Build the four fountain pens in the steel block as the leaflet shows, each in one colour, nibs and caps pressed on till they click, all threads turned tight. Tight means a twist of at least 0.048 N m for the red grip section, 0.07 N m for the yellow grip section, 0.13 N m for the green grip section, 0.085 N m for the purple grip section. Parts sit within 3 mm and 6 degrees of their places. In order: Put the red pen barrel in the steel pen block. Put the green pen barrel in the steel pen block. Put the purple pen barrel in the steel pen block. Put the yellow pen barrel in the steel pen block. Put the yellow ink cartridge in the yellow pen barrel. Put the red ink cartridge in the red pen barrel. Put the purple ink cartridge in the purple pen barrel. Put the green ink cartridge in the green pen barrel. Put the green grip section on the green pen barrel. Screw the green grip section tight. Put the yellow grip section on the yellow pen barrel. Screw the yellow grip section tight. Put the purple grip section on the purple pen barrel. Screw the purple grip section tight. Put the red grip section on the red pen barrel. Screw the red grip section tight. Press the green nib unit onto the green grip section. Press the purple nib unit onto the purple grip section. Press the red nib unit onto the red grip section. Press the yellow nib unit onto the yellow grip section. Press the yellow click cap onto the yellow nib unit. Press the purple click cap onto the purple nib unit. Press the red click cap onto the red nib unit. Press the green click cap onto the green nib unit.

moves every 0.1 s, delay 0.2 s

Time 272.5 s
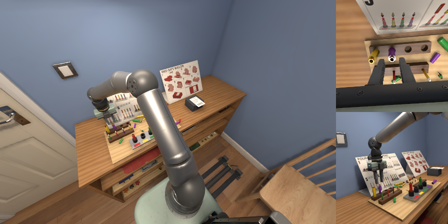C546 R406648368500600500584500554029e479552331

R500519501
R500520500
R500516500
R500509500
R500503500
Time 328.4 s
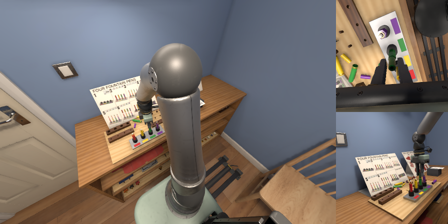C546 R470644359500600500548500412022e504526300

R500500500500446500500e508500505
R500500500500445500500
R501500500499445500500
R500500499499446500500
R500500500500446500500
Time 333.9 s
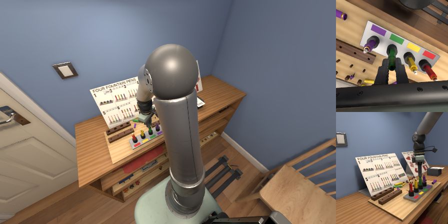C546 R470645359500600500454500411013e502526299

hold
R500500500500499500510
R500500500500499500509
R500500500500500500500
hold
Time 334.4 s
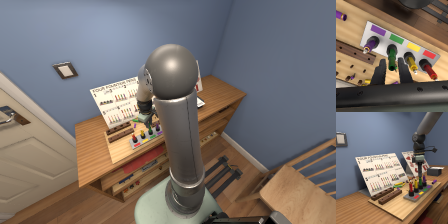C546 R470645359500600500454500411023e502526299

R500500500500496500500
R500500500500477500500
R500500500500456500500
R501500500500447500500
R500500500500446500500
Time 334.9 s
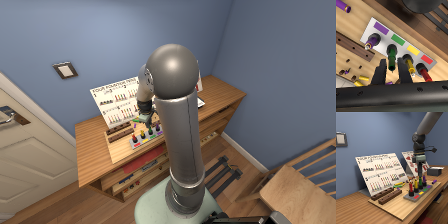C546 R470645359500600500477500403022e502526299

R500500500500446500500
R500500500500446500500
R500500500499446500500
R500501500499445500500
R500501500500445500500e508501505
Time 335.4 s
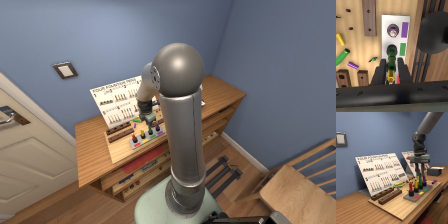C546 R470645359500600500572500431022e505526301

R500500500500446500500
R500499500500446500500
R499500500500445500500
R500500500500445500500
R500500500500446500500
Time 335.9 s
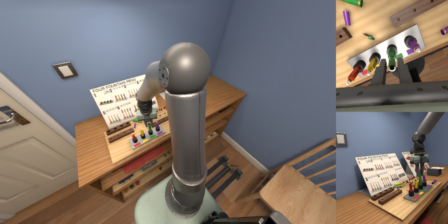C546 R470645359500600500592500539022e509526303

R500500500500446500500
R501500500500445500500
R501500500500446500500
R500500500500446500500
R499500500500446500500e510502507
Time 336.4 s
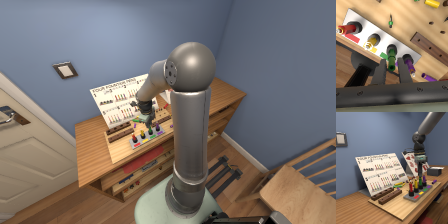C546 R470645359500600500513500599022e512527305

R500500500500446500500
R501500500500446500500
R500500500500445500500
R500500500500445500500
R500500500500446500500
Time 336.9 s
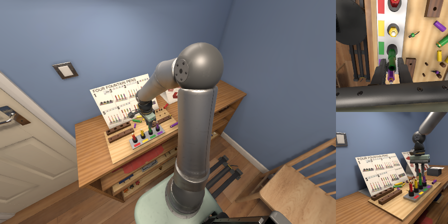C546 R470645359500600500421500561022e517528308

R500500500500446500500
R500500500500449500500
R500500500500469500500
R500500500500490500487
hold
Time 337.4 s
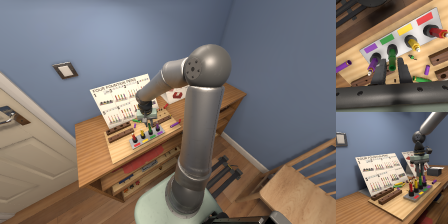C546 R470645359500600500402500478022e522529311

hold
hold
R500500500500504500500
R500500500500523500500
R500501500500544500500
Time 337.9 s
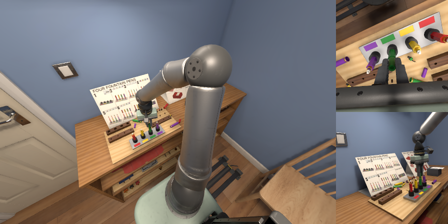C546 R470645359500600500403500477013e523529312

R500500500500553500500
R500500500500554500500
R500500500500554500500
R500500500500554500500
R500500500500555500500
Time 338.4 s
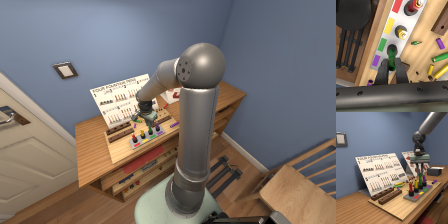C546 R470645359500600500425500566013e516528308

R500500500500555500500
R500500500500554500500
R500500500500554499500
R500500500500554499500e496500498
R500500500500554500500
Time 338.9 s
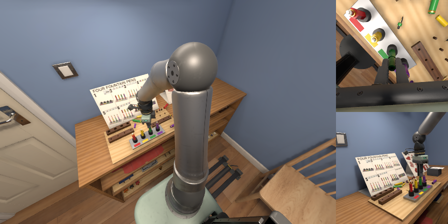C546 R470645359500600500520500598013e511527305

R500500500500554500500
R500500500500555500500
R500500500500555500500
R500500500500554500500
R500500500500554500500
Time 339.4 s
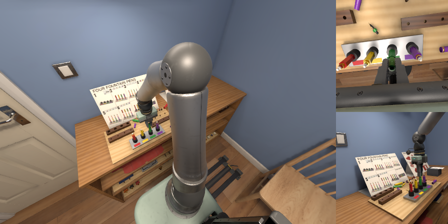C546 R470645359500600500595500532013e508526303

R500500500500554500500
R500500500500555500500
R500500500500554500500
R500500500500555500500
R500500500500555500500
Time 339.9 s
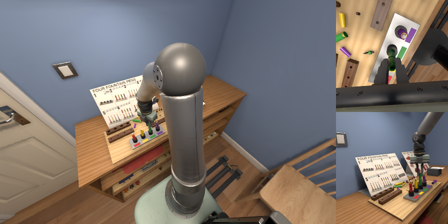C546 R470645359500600500582500442013e506526301

R500500500500554500500
R500500500500554500500
R500500500500554500500
R500500500500551500500
R500500500500532500500
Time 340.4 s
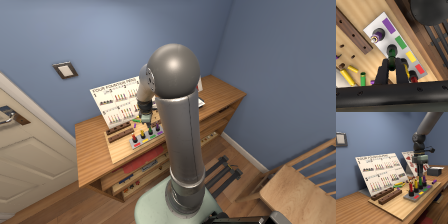C546 R470645359500600500481500402013e502526299

hold
hold
hold
R500500500500500500510
R500500500500500500509
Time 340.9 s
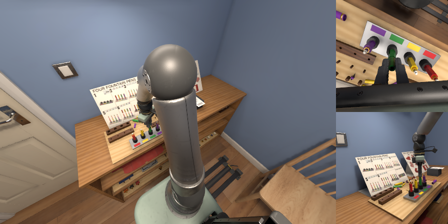C546 R470645359500600500454500411013e501526299

hold
hold
R500500500500488500500
R500500500500465500500
R500500500500450500500
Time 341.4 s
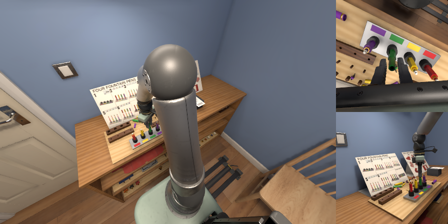C546 R470645359500600500457500410022e501526299

R500500500500446500500e508500505
R500500500500446500500
R501500500500446500500
R500501500500446500500
R500500500500445500500
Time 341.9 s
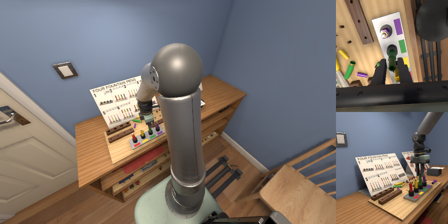C546 R470645359500600500548500412022e504526301

R500500500500445500500
R500500500500446500500
R500500500500446500500
R500500500500445500500
R500500500500445500500
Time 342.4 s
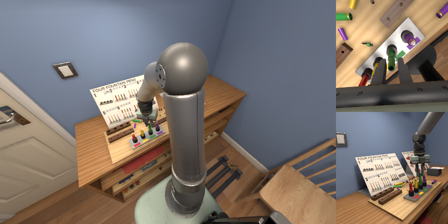C546 R470645359500600500600500508022e507526302

R500500500500446500500
R500500500500446500500
R500500500500446500500e509501506
R500500500500446500500
R500500500500446500500
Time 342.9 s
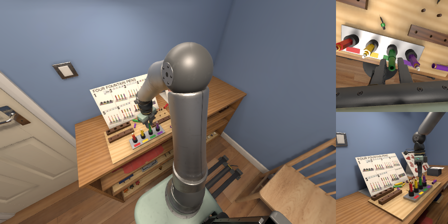C546 R470645359500600500543500590022e511527305

R500500500500445500500
R500500500500445500500
R500500500500446500500
R500500500501446500500
R500500500500446500500
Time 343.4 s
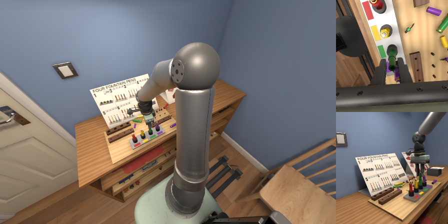C546 R470645359500600500452500588022e514527307

R500500500500446500500e514504509
R500500501500445500500
R501500500500445500500
R499500500500459500500
R500500500500481500500
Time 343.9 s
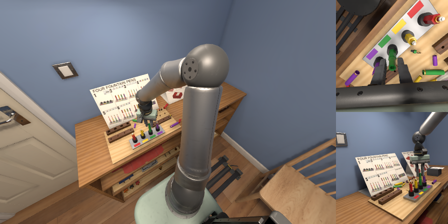C546 R470645359500600500400500492022e522529312

R500500500500495500478
hold
hold
hold
R500500500500513501500
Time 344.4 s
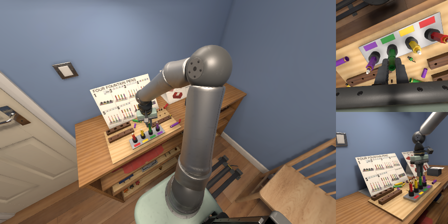C546 R470645359500600500403500475013e523530313

R500500500500535501500
R500500500500550500500
R499500500500554500500
R500500500500554500500
R500500500500554500500
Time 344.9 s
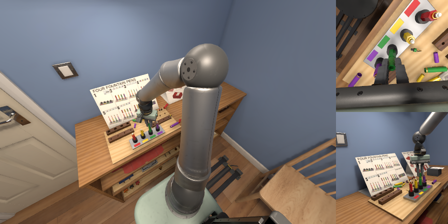C546 R470645359500600500405500530013e520529310

R500500500500554500500
R500500500500555500500
R500500500500555500500
R500500500500554500500
R500500500500554500500
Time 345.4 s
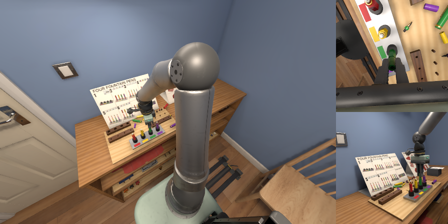C546 R470645359500600500489500599013e513527306

R500500500500554500500
R500500500500554499500
R500500500500554499500
R500500500500555500500
R500500500500555500500
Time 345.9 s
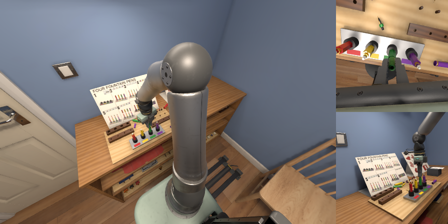C546 R470645359500600500580500560013e509526303

R500500500500554500500
R500500500500554500500
R500500500500554500500e498500499
R500500500500555500500
R501500500500555500500
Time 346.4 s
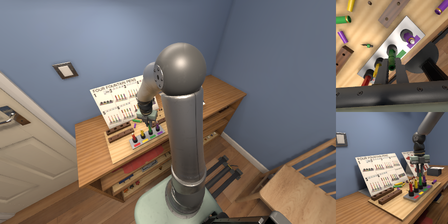C546 R470645359500600500592500461013e506526302

R500500500500555500500
R500500500500555500500
R500500500500555500500
R500500500500556500500
R500500500500556500500
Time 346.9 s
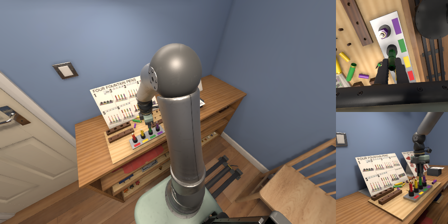C546 R470645359500600500513500401013e503526300

R500500500500543500500
R500500500500520500500
hold
hold
R500500500500501500513
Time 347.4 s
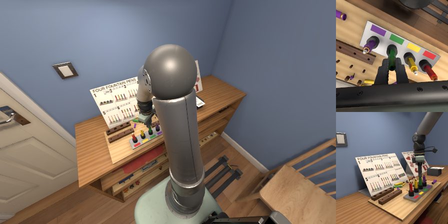C546 R470645359500600500455500411013e501526299

hold
hold
hold
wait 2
R500488500
R499477502500498499500
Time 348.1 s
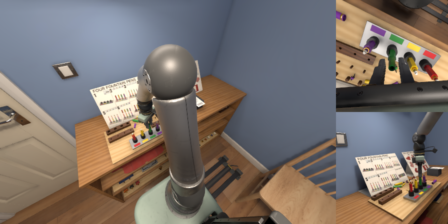C546 R470645359500600500454500411026e501526299

R495476509501491496500
R489481518501484491500
R484489526501478488500
R481497530502475487500
R481505532502474487500
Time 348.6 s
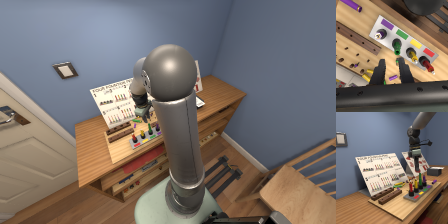C546 R466635367511599503475506403026e498527300

R481510531502474487504
R483516529503474487500e476518523
R485521526503474487497
R488526524503474487500
R489529521503474487500
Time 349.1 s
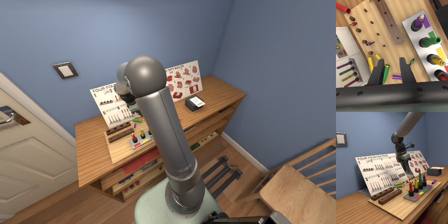C546 R457640382530594516522510403030e487534311

R493532516502474487500
R495533513502475488500
R497530510502481491500
R499525506502488494500
R501514503501494497500
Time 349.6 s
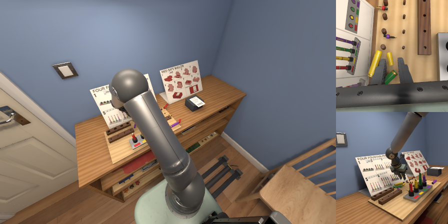C546 R452658392539584538568501427023e471547319

R500504501
hold
hold
R501506501500498500500
R503513503500497500500
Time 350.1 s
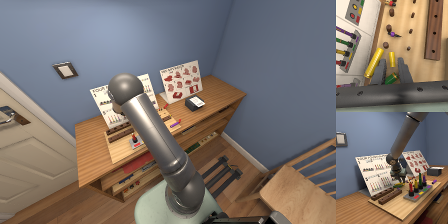C546 R452662393539583540572500431023e469549320

R503514503500498500500
R503512502
R501507502
hold
hold
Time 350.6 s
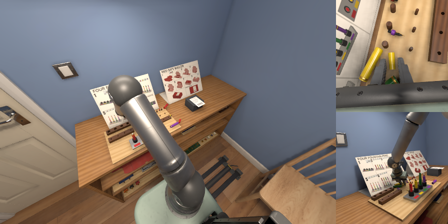C546 R453668394538583542574500433023e467552321

R500499500500500500494
hold
hold
hold
R500500500500500500493
hold
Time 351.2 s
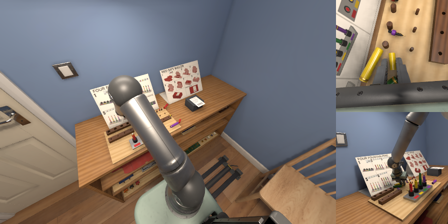C546 R453668394538583542574500433017e467552322

hold
hold
R500491497497498501497e513492502
R501483493491496503505e525485503
R502481487483494506500e536482506
R501483481477492508500
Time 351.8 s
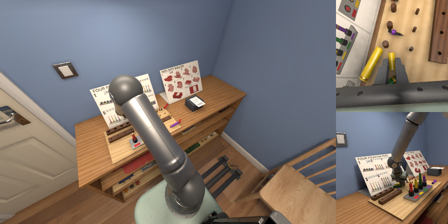C546 R453667393537583541575499434013e470551322

R501483478474490510500
R500483476472489510500
R501482475472490510500
R501482475472490510500
R502482474473490510500
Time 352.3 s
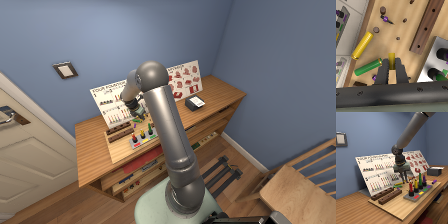C546 R454656383520598507586486450013e490543327

R502483474472490510500
R503482473472490510500
R503481474472489510500e518515520
R504481473472489510500
R505481474472490510500
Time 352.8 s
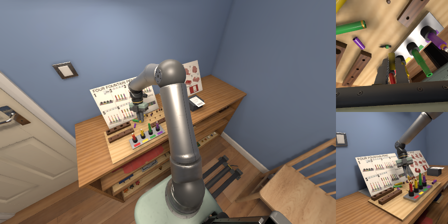C546 R455645368504589455597485479013e505547337

R505482474473490509500
R505485476476491508500
R503494482482493506500
R503502489488496504500
R501503495
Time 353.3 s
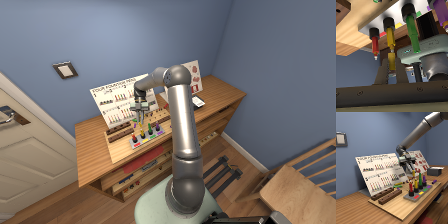C546 R458636355503561421600496501013e509554344

hold
hold
R500501500
hold
hold
